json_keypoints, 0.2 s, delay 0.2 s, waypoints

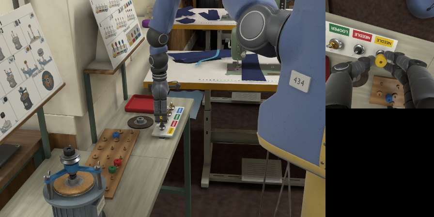R 44 -781 80, -1 0 -100, 66 75 -1, 17, tips 0 -21 176, 15 19 178, -15 19 177. Base. Camera 1063 538 936, -55 -71 -44, -78 63 -4
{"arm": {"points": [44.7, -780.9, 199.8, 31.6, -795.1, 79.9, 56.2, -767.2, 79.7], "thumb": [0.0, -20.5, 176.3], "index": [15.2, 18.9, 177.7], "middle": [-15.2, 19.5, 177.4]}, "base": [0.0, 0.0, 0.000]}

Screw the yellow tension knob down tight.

{"arm": {"points": [44.3, -781.2, 200.5, 33.1, -785.8, 80.6, 53.8, -776.3, 80.5], "thumb": [0.0, 3.4, 165.4], "index": [15.2, 1.2, 170.7], "middle": [-15.2, 2.7, 170.6]}, "base": [-0.2, -0.1, 0.001]}
